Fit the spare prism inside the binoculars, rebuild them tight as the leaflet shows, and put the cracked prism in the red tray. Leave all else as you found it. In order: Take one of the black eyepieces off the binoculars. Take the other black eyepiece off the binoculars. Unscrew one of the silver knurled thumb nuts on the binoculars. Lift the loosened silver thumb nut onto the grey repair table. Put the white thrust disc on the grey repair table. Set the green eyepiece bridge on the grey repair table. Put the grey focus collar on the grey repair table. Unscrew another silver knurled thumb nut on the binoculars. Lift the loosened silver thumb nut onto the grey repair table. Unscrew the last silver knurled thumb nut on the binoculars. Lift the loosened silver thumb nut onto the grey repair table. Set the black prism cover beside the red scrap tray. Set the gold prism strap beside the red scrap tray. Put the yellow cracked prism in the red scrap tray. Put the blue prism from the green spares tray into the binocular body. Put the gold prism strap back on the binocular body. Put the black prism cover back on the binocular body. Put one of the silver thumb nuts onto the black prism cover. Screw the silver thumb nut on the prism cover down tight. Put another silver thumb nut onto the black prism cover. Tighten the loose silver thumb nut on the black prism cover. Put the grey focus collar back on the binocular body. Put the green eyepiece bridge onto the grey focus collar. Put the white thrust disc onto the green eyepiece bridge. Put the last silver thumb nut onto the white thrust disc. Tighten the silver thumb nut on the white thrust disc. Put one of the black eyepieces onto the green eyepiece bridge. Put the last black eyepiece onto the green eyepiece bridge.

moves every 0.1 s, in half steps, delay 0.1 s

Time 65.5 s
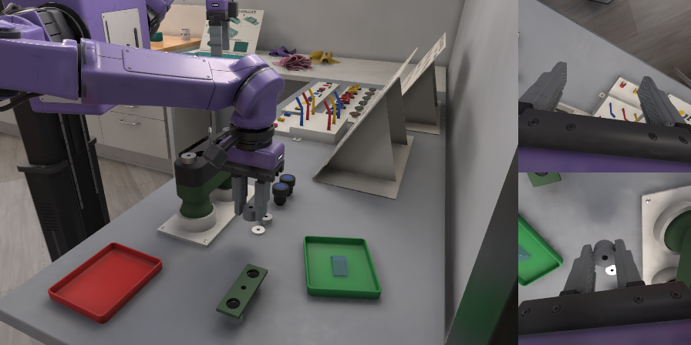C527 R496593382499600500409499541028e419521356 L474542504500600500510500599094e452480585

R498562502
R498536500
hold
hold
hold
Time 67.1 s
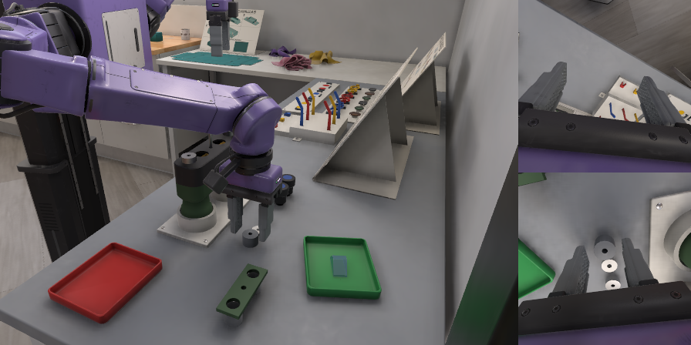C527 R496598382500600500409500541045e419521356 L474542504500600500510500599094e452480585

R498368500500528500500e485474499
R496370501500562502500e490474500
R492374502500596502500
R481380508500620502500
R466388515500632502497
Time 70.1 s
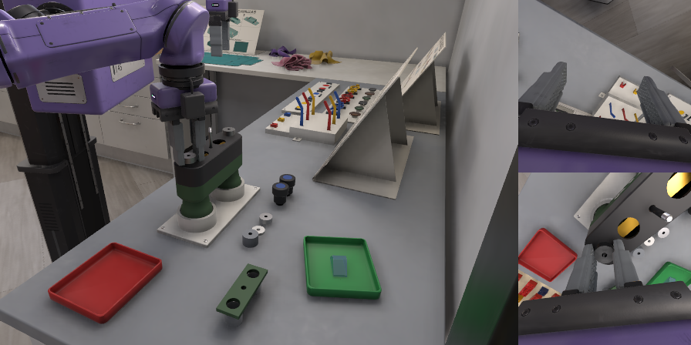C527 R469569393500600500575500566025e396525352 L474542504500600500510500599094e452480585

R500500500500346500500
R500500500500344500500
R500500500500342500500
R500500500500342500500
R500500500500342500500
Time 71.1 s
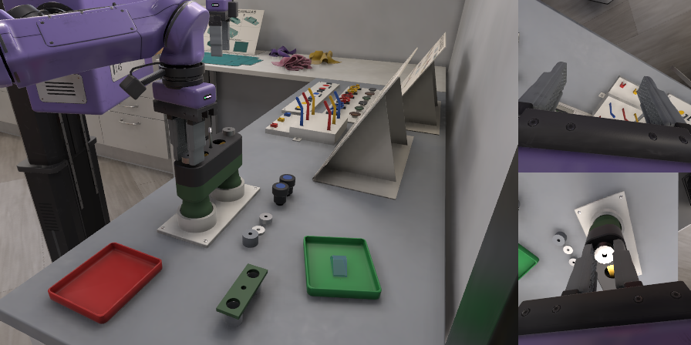C527 R469569393500600500411500545025e396525352 L474542504500600500510500599094e452480585

R500500498500344500500
R500500498500342500500
R500500498500342500500
R500498498500342500500
R500498498500342500500
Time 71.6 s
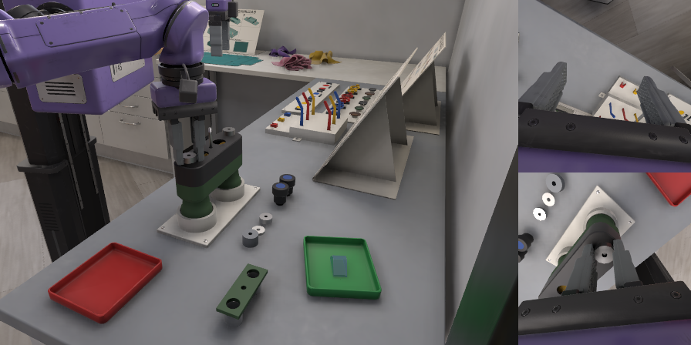C527 R469569393500600500415500447025e396525352 L474542504500600500510500599094e452480585

R500498498500342500500
R500498500500342500500
R500498500500344500500
R500498500500344500500
R500498500500344500500
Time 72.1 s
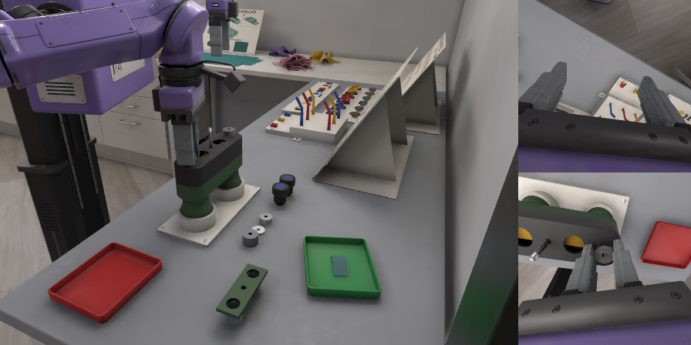C527 R469569393500600500512500401025e396525352 L474542504500600500510500599094e452480585

R500498500500342500500
R500498500500352500500
R500498500500392500500
R500498500500438500510
R500498500500474500509
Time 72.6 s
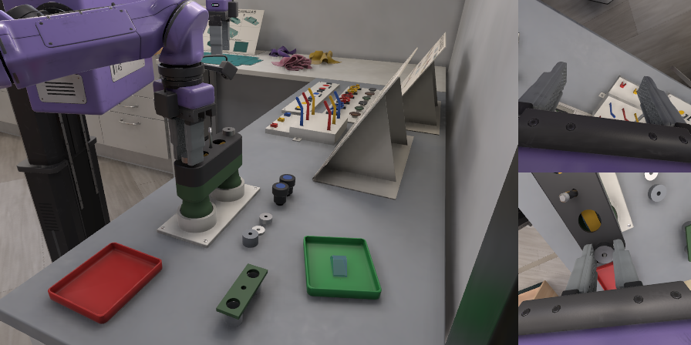C527 R469569393500600500583500444035e396525352 L474542504500600500510500599094e452480585

R500500500500502500500
R500500500500548500500
R500500500500594500500
R500500500500630500500
R500500500500646500500
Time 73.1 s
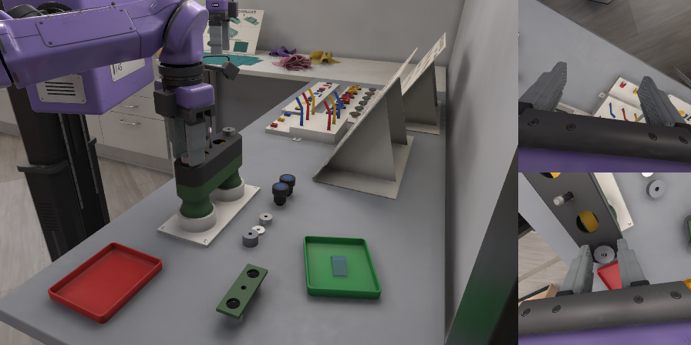C527 R469569393500600500567500426034e396525352 L474542504500600500510500599094e452480585

R500500500500652500500
R500500500500656500500
R500500500500656500500
R500500500500658500500
R500500500500656500500
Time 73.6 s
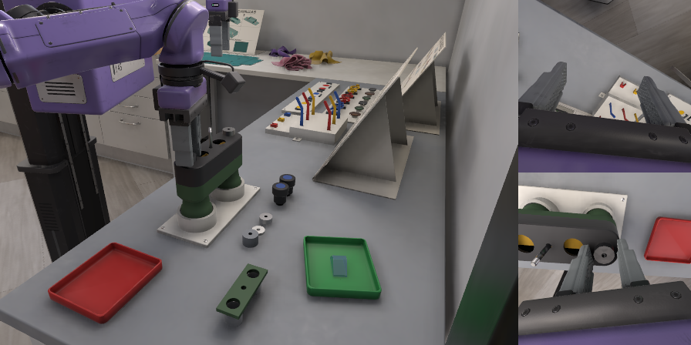C527 R469569393500600500474500403034e396525352 L474542504500600500510500599094e452480585

R500500500500658502500
R500500500500656502500
R500500500500658502500
R500500500498656500500
R498500500498656500500
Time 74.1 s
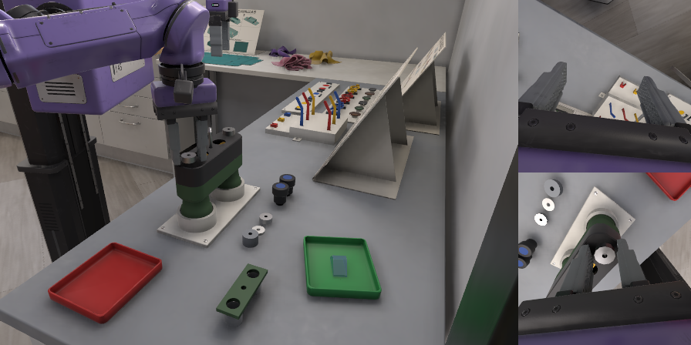C527 R469569393500600500404500473034e396525352 L474542504500600500510500599094e452480585

R498500502498656500500
R500500502500658500500
R500500500500658500500
R500498500500658500500
R500498500500656500500
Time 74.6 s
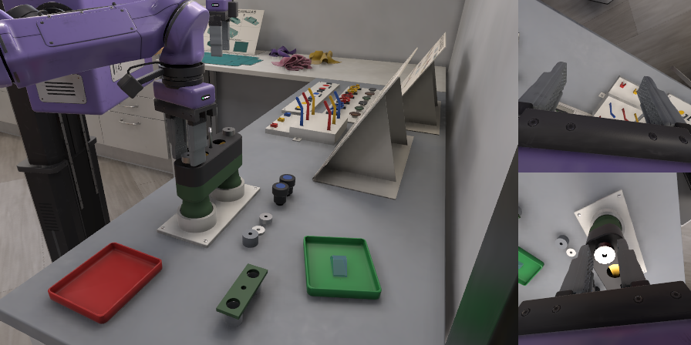C527 R469569393500600500427500568034e396525352 L474542504500600500510500599094e452480585

R500500500500656500500
R500500500500656500500
R500500500500656500500
R500500500500658500500
R500500500500658500500
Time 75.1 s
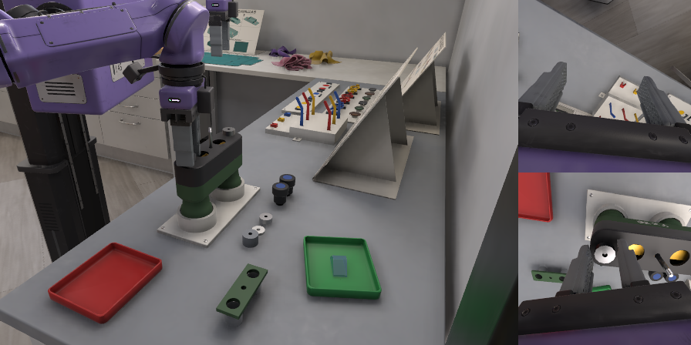C527 R469569393500600500521500598034e396525352 L474542504500600500510500599094e452480585

R500500500500658500500
R500500500500656500500
R500500500500656500500
R500500500500646500500
R498500500500606500500
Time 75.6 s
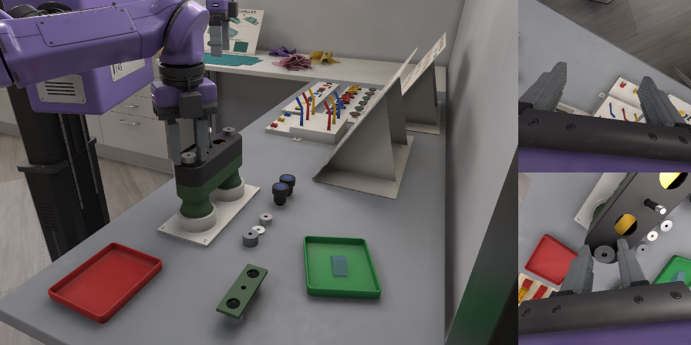C527 R469569393500600500594500533034e396525352 L474542504500600500510500599094e452480585

R498500500500562500500
hold
hold
hold
hold
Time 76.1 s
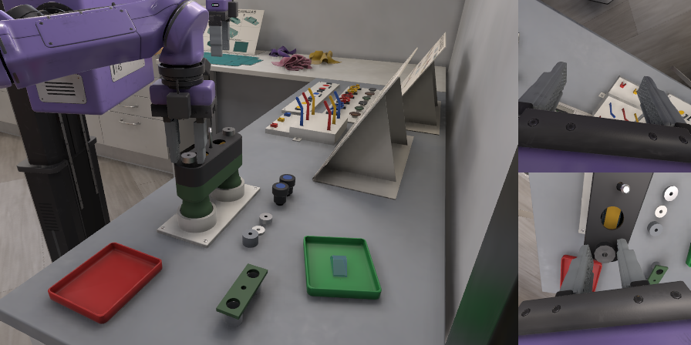C527 R469569393500600500600500497034e396525352 L474542504500600500510500599094e452480585

R500498500500500500487
hold
hold
R500498500500472500500
R500498500500428500494
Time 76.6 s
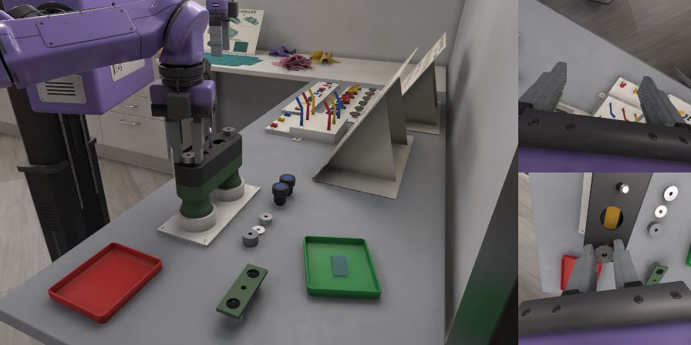C527 R469569393500600500600500497025e396525352 L474542504500600500510500599094e452480585

R500498500500386500500
R500498500500360500500
R500498500500348500500
R500498500500344500500
R500498500500344500500
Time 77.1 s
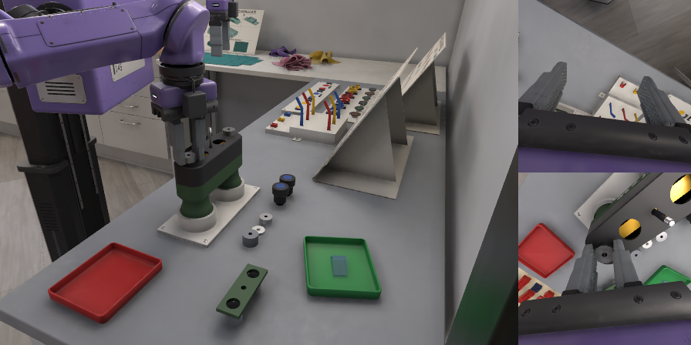C527 R469569393500600500567500574025e396525352 L474542504500600500510500599094e452480585

R500498500500344500500
R498498500500344500500
R498498500500342500500
R498498500500342500500
R498498500500342500500
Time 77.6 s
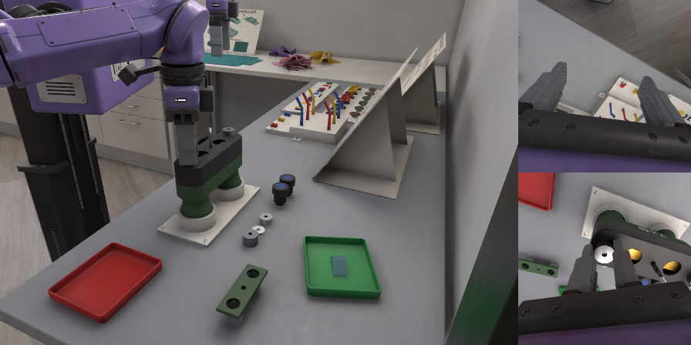C527 R469569393500600500472500596025e396525352 L474542504500600500510500599094e452480585

R500498498500342500500
R500498498500344500500
R500498498500344500500
R500498498500344500500
R500498498500342500500
